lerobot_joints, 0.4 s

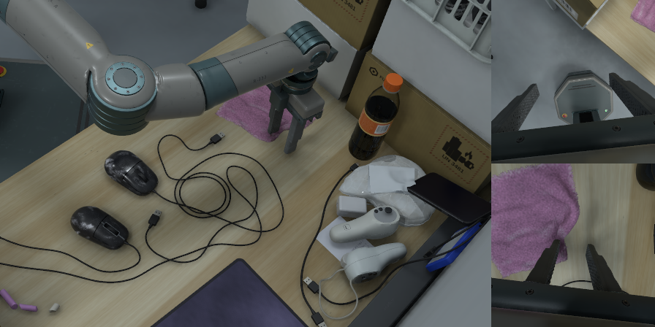R joints 74 47 -77 80 77 -89 0, 688 -383 17, 2 -2 -100, 53 -85 2, 48. L joints 103 20 -82 106 -75 99 -92, 521 28 267, 0 0 -100, 0 -100 0, 128. Torso joints 607. Camera 459 -1186 1055, 12 57 -81, 99 -3 13
{"right_j1.pos": 73.7, "right_j2.pos": 46.6, "right_j3.pos": -77.0, "right_j4.pos": 79.5, "right_j5.pos": 77.5, "right_j6.pos": -88.5, "right_j7.pos": -0.5, "right_grip.pos": 38, "left_j1.pos": 102.7, "left_j2.pos": 20.4, "left_j3.pos": -81.5, "left_j4.pos": 106.0, "left_j5.pos": -75.0, "left_j6.pos": 98.9, "left_j7.pos": -92.3, "left_grip.pos": 100, "t1.pos": 607.2}

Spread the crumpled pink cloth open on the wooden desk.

{"right_j1.pos": 73.7, "right_j2.pos": 46.1, "right_j3.pos": -77.0, "right_j4.pos": 77.1, "right_j5.pos": 77.7, "right_j6.pos": -88.5, "right_j7.pos": -2.4, "right_grip.pos": 37, "left_j1.pos": 102.7, "left_j2.pos": 20.3, "left_j3.pos": -81.5, "left_j4.pos": 105.9, "left_j5.pos": -75.0, "left_j6.pos": 98.9, "left_j7.pos": -92.4, "left_grip.pos": 100, "t1.pos": 607.0}
